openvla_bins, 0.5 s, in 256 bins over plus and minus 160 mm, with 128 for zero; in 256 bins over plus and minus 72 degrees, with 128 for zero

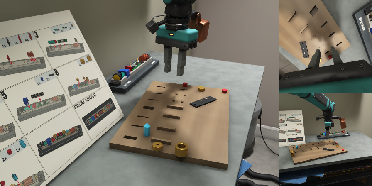R 100 -68 822, -1 91 40, -73 -29 62, 34. Camera 358, 1 -92 -40

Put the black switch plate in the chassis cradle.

168 168 111 128 138 132 79
